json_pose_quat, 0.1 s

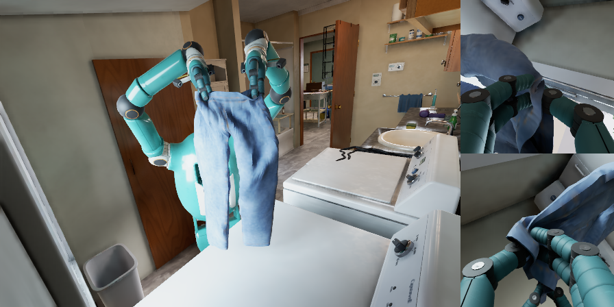R 504 -45 553, 82 -4 -57, -54 29 -79, 0, tips 0 -10 146, 12 1 147, -12 3 148. L 564 70 550, 70 -36 -61, 54 -30 79, 0, tips 0 3 145, 12 -11 146, -12 -10 146. Base. Camera 1078 -143 598, -91 23 -34, 28 95 -11
{"right": {"position": [0.504, -0.045, 0.553], "rotation": [0.359, -0.521, 0.718, -0.291], "gripper": 0.000, "thumb": [0.000, -0.010, 0.146], "index": [0.012, 0.001, 0.147], "middle": [-0.012, 0.003, 0.148]}, "left": {"position": [0.564, 0.070, 0.550], "rotation": [0.372, 0.772, 0.459, 0.233], "gripper": 0.000, "thumb": [0.000, 0.003, 0.145], "index": [0.012, -0.011, 0.146], "middle": [-0.012, -0.010, 0.146]}, "base": [0.000, 0.000, 0.000]}

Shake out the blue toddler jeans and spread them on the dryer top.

{"right": {"position": [0.503, -0.045, 0.553], "thumb": [0.000, 0.017, 0.130], "index": [0.012, -0.020, 0.135], "middle": [-0.012, -0.020, 0.135]}, "left": {"thumb": [0.000, -0.022, 0.129], "index": [0.012, 0.008, 0.137], "middle": [-0.012, 0.008, 0.137]}}
